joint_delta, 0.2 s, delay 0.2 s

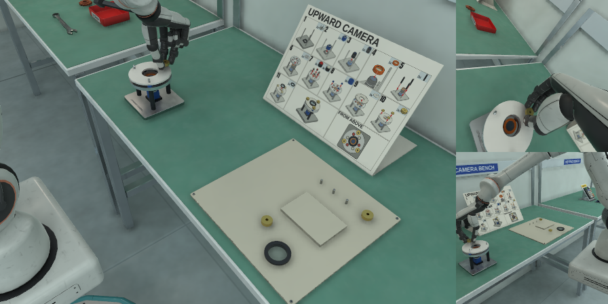R joints -30 24 99 -10 24 -1, 644 350 123, -1 0 -100, 89 46 -1, 16, tips 22 48 176, 34 84 178, 9 86 178, -15 61 79, -31 60 72. Torso joints 503. Camera 101 -565 720, 48 56 -68, 76 -65 0

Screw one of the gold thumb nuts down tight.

R457502493196574910485t502514496i499494498m500494498r500501500l501500500
